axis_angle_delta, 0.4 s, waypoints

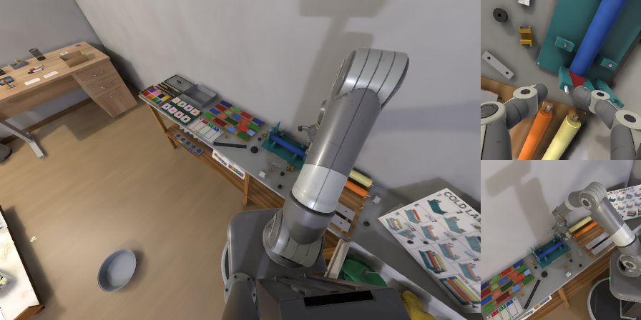R 531 -288 158, 3 -1 -100, 92 -40 3, 33, tips 0 -30 176, 30 125 157, 0 27 178, -30 124 157. Base. Camera 9 151 896, 54 -4 -84, -8 -100 0

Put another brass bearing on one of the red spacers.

position: -1.1 2.0 -0.7; rotation: 0.04 0.01 -1.00 39.0; gripper: 3.4; thumb: 0.0 0.0 0.0; index: 0.0 0.0 -0.1; middle: 0.0 0.1 0.0; ring: 0.0 -0.1 0.0
base: 0.0 0.0 0.0
